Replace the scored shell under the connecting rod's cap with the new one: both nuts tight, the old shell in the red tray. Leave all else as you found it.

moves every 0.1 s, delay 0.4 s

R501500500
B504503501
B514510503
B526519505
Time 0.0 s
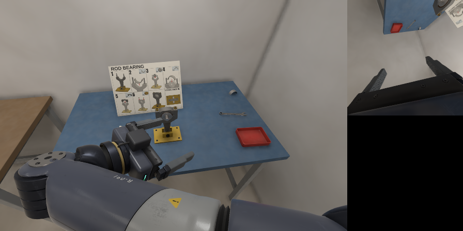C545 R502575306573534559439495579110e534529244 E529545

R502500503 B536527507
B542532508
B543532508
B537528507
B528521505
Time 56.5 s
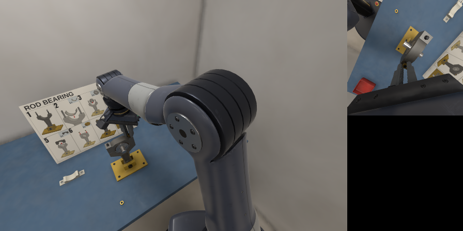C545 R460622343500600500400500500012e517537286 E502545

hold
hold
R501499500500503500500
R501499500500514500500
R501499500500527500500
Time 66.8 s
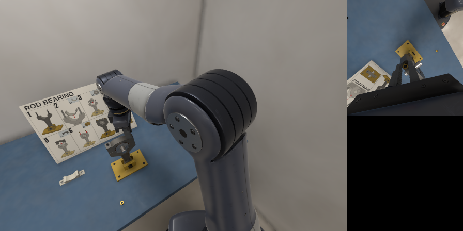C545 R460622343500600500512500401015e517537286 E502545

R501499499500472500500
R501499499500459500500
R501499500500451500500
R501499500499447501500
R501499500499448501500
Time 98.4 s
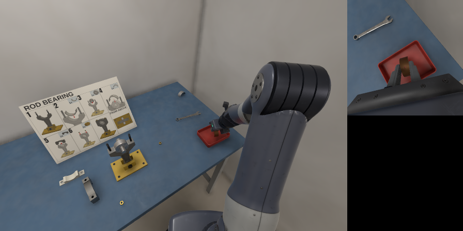C545 R561662383490590543597500523024e555543307 E502545

hold
hold
R500499499
hold
hold
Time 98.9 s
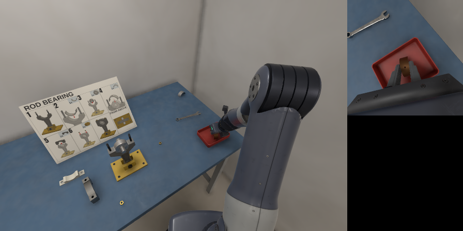C545 R561667383490590543597500523024e556546310 E502545

hold
R500500500500500500513
hold
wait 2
R501498499
R500490499
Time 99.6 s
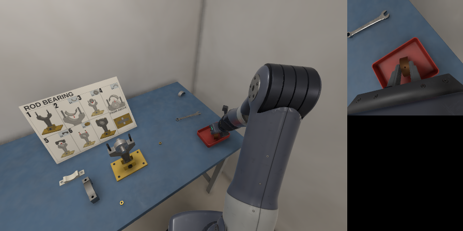C545 R561667383490590543597500523027e556546310 E502545

R500480499
R500472499
R501470499
R500476500
R500485500
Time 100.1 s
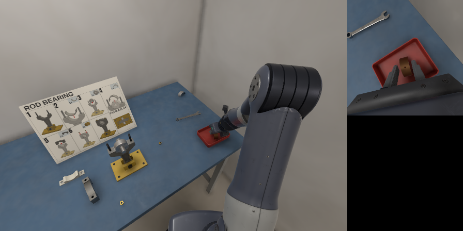C545 R561665383490590543597500523037e556545309 E502545

hold
R501498499
hold
R500499499
hold
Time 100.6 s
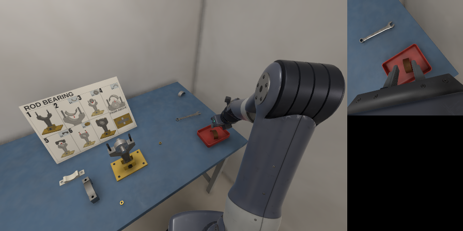C545 R561653383490590543597500523037e554539301 E502545

B502498505
B507495516
B513490529
B518486541
B523482552
B527480561
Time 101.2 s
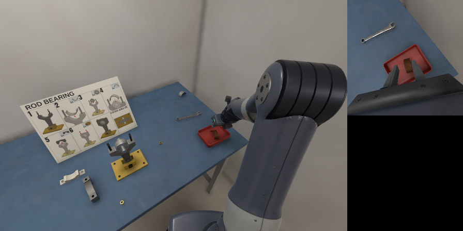C545 R561652383490590543597500524037e554539301 E502545

B530478568
B533476574
B534476575
B535475577
R500500500 B533476574
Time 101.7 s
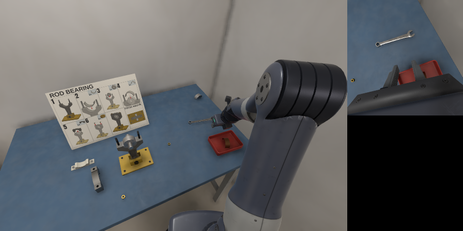C546 R555654387489590543597500526037e551541303 E502545

B531478569
B528480563
B524482554
B518486542
B513490530
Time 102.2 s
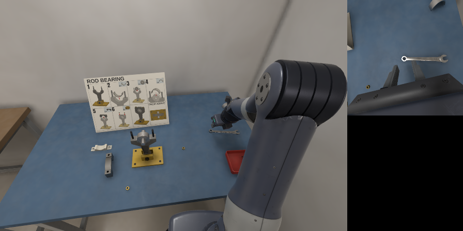C546 R555652384488590542596500527037e552539300 E502545

B507494516
hold
hold
hold
hold
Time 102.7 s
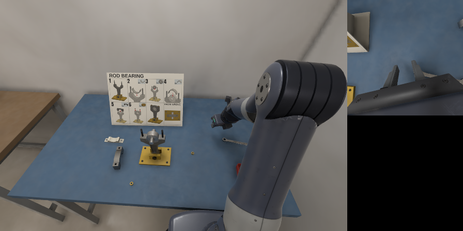C545 R561650381490590543597500524037e554536299 E502545

R509498506500503501500
R519496513499507503500
R527495519496517505500
R532495522494526505500
R533496522493530502500
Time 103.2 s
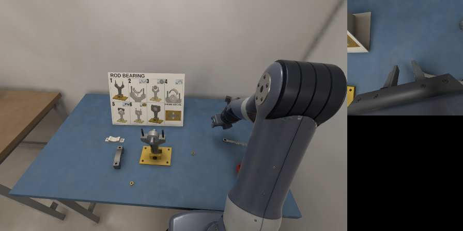C545 R562650381490590543597500523037e555536299 E502545

R533497519492532499500
R534497520492534496500
R535497521494536495500
R537498522496538494500
R537499522498538493500
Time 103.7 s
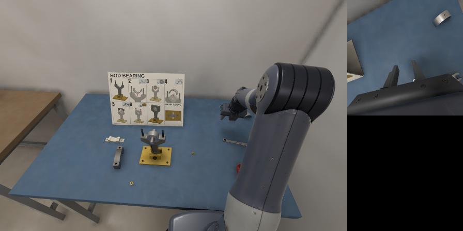C545 R574650394501593536598506481037e554543307 E502545

R537501522501538491500
R536503522503537490500
R536508523505536491500
R534513522508532494500
R527518517507521497500
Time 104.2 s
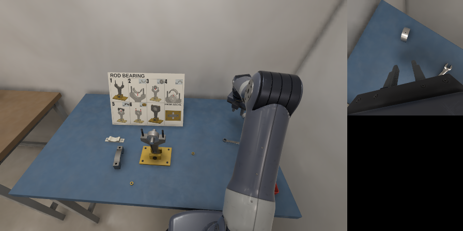C545 R597647404528594518565495424037e561552319 E502545

R517519511504510499500
R508515506
R503510502501500500500
R500505500
R500503499
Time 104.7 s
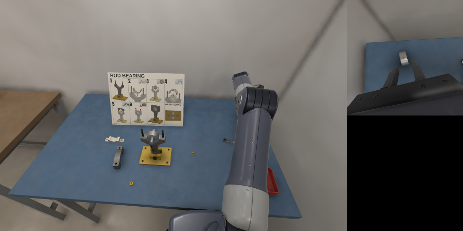C545 R610655417544589506516499401037e562575335 E502545

hold
R500500499
hold
hold
hold
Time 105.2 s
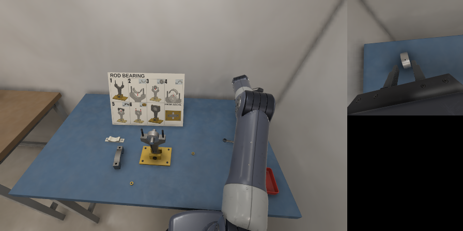C545 R611660418544589506515500401037e563580337 E502545

R506505499
R512510499
R512513500
R508512501
R505510500
R504506499
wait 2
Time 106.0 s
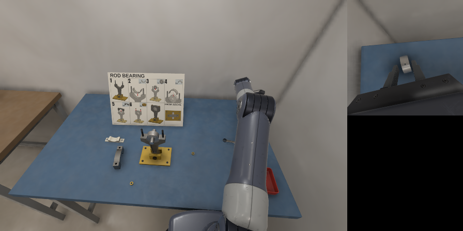C545 R615664418544589506515500401037e565583338 E502545

R500499499501500500482
hold
hold
R500500499
hold
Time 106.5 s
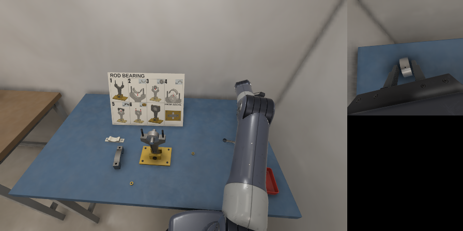C545 R617667418544589506515500401037e566586339 E502545

hold
hold
hold
hold
hold
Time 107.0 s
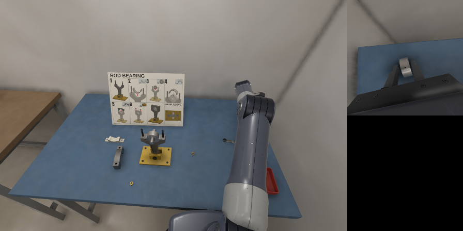C545 R617667418544589507515500401030e566585339 E502545

R498488498
R493477496499498500500
R481468490497494501500
R469466484495489503500
R461465480492482505500
R457469477489476507500
R454472476488471509500
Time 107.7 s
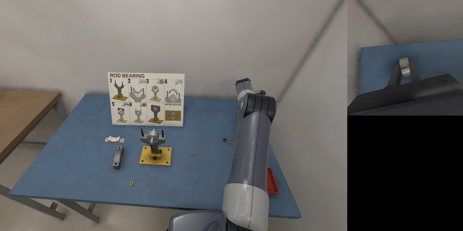C545 R615662418544589507516500401024e565582337 E502545

R453474476488468509500
R453475476489467509500
R452476476490467509500
R451477475492465510500
R451478475493465510500
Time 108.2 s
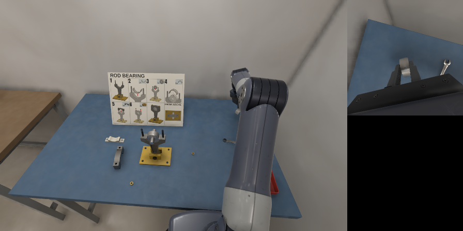C545 R599644406533594508551489415024e561559324 E502545

R451478475495465510500
R451478475496465510500
R450479474498465510500
R450480474499466510500
R450480474500465510500
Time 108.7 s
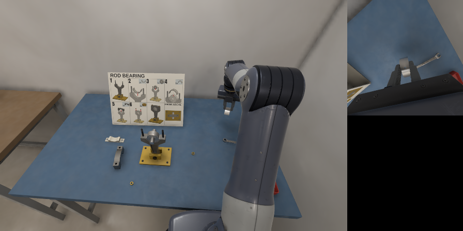C545 R573632393513599506593490464024e554544311 E502545

R451481475502465510500
R450482475504466510500
R450483475505466510500
R449483474506465510500
R450484475507467510500
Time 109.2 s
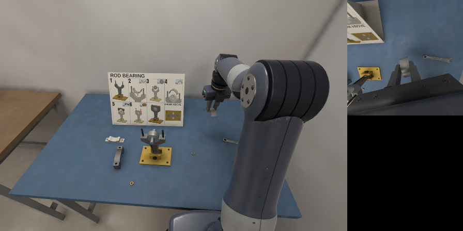C545 R547621380493600505596505527024e547535297 E502545

R450485475509467510500
R449486474510467510500
R449487474510470510500
R450489475510474509500
R452494475508481507500
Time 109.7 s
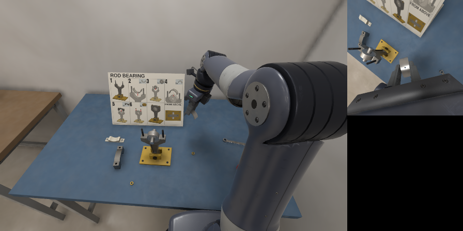C545 R520612366473596505559513579024e543530284 E502545

R456499477505488504500
R467504483502494502500
R480507490
R491508495500500501500
R497506497
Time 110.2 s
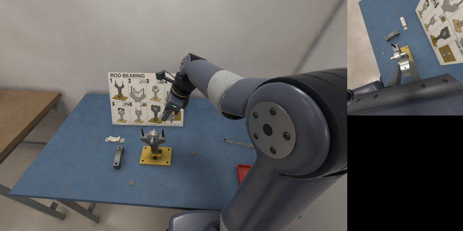C545 R493606353457590503512502599024e540527274 E502545

R500503499
hold
R501501500
hold
hold
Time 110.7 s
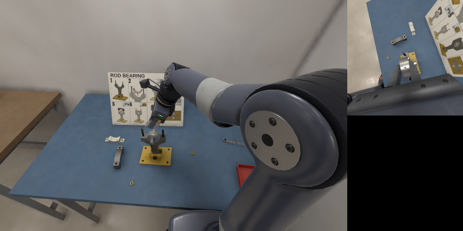C545 R483610347455589503507500600024e538527273 E502545

hold
R500507499
R500514500
R500518500
R501518500
R501519500
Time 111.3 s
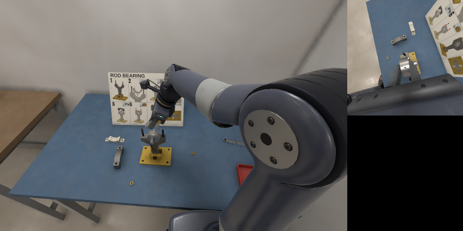C545 R483611347455589503507500600024e538527273 E502545

R501517500501500500500
R501513499
R501508499
R501505499
R501503499
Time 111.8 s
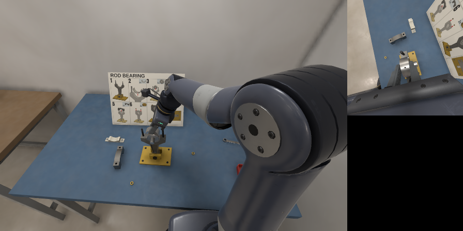C545 R482620348455589503507500600024e537528277 E502545

hold
hold
R501499500500500500500
hold
hold
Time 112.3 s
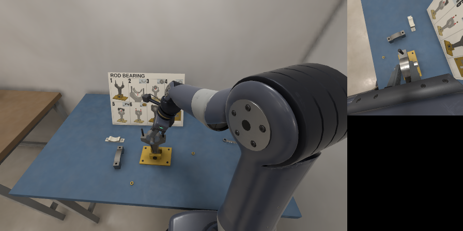C545 R482624348455589504507499600024e536528279 E502545

hold
R501500499500500500513
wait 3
R500499500
R500493500
R500484499
R498476498499500500500
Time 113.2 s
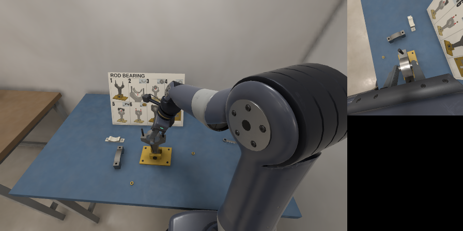C545 R482624348455589504507499600037e536528279 E502545

R494471498499502500500
R483474496497508499500
R469477493494516499500
R462487492495522497500
R461496492497525495500
R462504492499526493500
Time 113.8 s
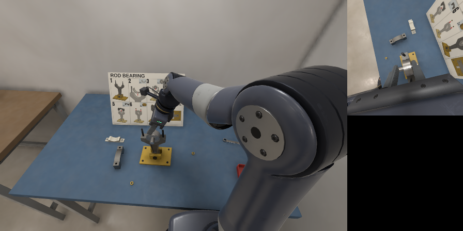C545 R481615347455589503508500600037e537527275 E502545

R465510494501526493500
R466517494502528495500
R468523494501529497500
R472529494503529498500
R477532496505528498500
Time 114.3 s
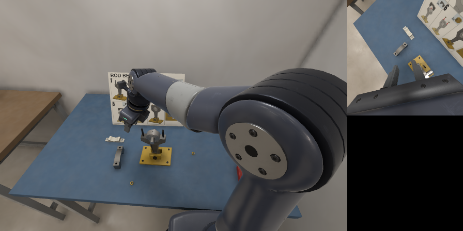C545 R462610343465593513546504589037e532528273 E502545

R482535497506528499500
R486538498507528500500
R490542498506528503500
R492546499504526506500
R495543499502519506500
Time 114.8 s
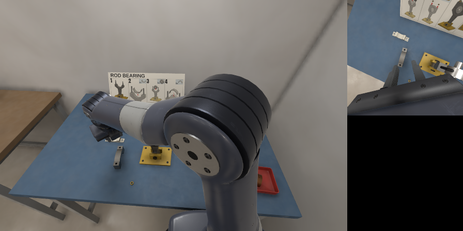C545 R445624341484594531584496554037e516533277 E502545

R498534499501510504500
R500523499501504502500
R501514499
R501508499
R501504500
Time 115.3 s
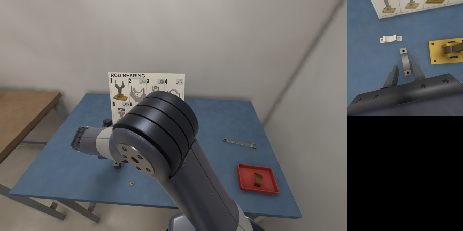C545 R439647340497590543600499510037e499542282 E502545

hold
R501500500
R501500499
hold
hold
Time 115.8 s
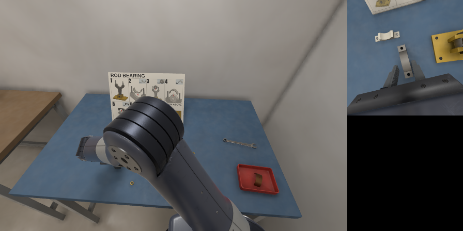C545 R438655340497590544600500506037e495545284 E502545

hold
hold
hold
R501499501
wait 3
R501507503
R500515507499501500500
R500518509
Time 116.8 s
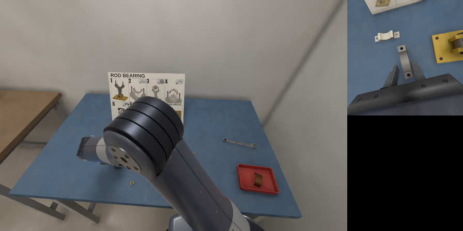C545 R439655340497590544600500506037e495546284 E502545

R500516508
R501511506
R501506503
R500502501
hold
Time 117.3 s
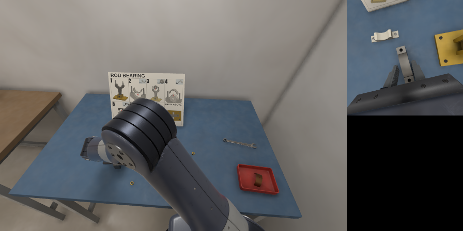C545 R438661343498590543600500505037e492549287 E502545

R501499500
R501499500500500500463
hold
hold
hold
hold
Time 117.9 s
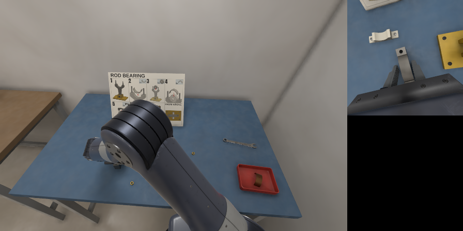C545 R438664344498590543600500505037e491551289 E502545

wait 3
R501488499500499500500
R501476499500498500500
R501463500499493499500
R502457499497487498500
R502458499496484498500
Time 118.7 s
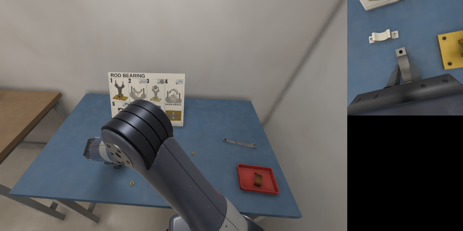C545 R438664344498590543600500505026e491551289 E502545

R503463499496482499500
R504466499497482499500
R505466499497482499500
R507466500497482499500
R508467500498482500500
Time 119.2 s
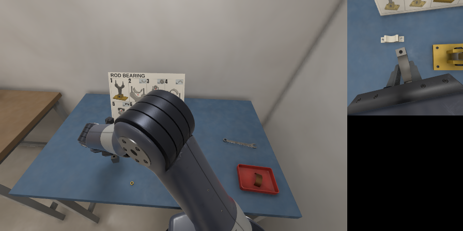C545 R439646344493592538597498522026e500542285 E502545

R510468500498482500500
R511468500498482500500
R514468500499481501500
R516471500500482502500
R518472501500482502500
